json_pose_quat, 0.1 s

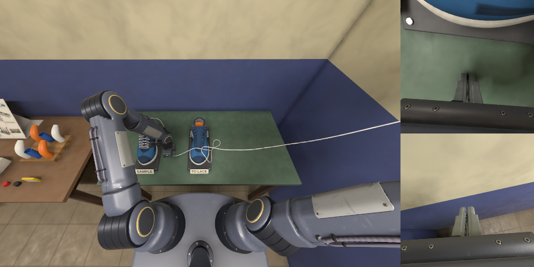R 277 -636 632, -9 -64 -77, -99 14 0, 3. L 443 189 15, 0 0 -100, 100 2 0, 3. Base. Head 0 54. Camera 46 -2 803, 59 0 -81, 0 -100 0
{"right": {"position": [0.277, -0.636, 0.632], "rotation": [0.258, 0.617, -0.709, 0.224], "gripper": 0.003}, "left": {"position": [0.443, 0.189, 0.015], "rotation": [0.000, 0.699, 0.716, -0.001], "gripper": 0.003}, "base": [0.000, 0.000, 0.000], "head": [0.000, 0.942]}

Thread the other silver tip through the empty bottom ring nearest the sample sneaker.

{"right": {"position": [0.276, -0.635, 0.633], "gripper": 0.000}, "left": {"position": [0.443, 0.189, 0.014], "rotation": [0.000, 0.698, 0.716, -0.002], "gripper": 0.020}}
